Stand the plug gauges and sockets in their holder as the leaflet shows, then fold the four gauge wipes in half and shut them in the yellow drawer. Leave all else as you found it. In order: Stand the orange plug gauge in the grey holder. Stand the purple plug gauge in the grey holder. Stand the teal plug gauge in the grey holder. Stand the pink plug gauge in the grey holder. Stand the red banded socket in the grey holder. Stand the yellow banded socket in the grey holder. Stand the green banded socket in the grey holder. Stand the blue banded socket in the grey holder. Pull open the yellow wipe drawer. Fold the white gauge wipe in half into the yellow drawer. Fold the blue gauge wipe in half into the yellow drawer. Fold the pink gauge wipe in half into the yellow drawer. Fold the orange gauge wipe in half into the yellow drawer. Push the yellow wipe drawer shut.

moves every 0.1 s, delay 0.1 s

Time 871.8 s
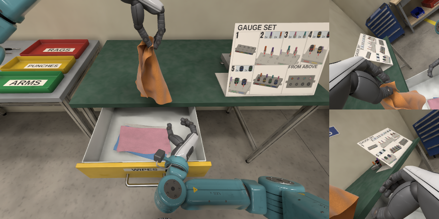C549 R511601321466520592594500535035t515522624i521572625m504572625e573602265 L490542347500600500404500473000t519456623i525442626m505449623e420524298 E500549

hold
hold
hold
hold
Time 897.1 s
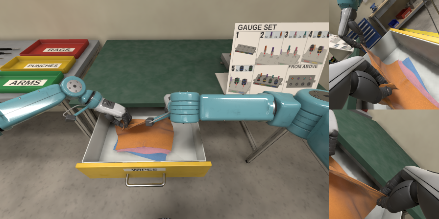C549 R505605334500599511490490599000t514544623i523551626m505545624e581558297 L456619333510599500401510500000t516455623i517442626m505447623e390562277 E500549

hold
hold
hold
R501500500
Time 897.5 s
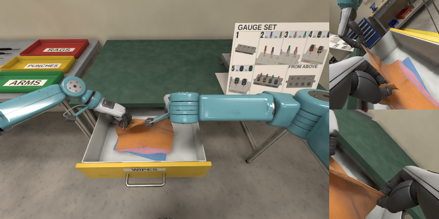C549 R505605334500599511490489599000t514544623i523551626m505545624e581558297 L456619333510599500401510500000t516455623i517442626m505447623e390562277 E500549

hold
hold
R500501500 L499501501
R500505504502500501500 L499504503
R501509509503500501500 L499508506
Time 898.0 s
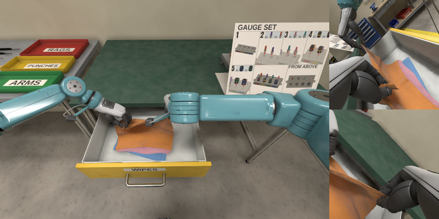C549 R505606334500599511490489599000t514544623i523551626m505545624e581559297 L456620333510599500401510500000t516455623i517442626m505447623e390563278 E500549

R501511511504500500500 L499510507
R501511512504500500500 L499509508e506501505
R500511511504500500500 L499509508e506500505
R501512512504501501500 L499509508
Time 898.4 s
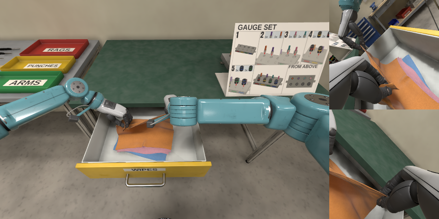C549 R505610339500599516490484598000t514544623i523551626m505545624e581561297 L456623335510599500401510500000t516455623i517442626m505447623e393564280 E500549

R501513512504500501500 L499510507
R501514512505500500500 L499511506
R501514512505500500500 L499511506
R500514511504500501500 L499510506
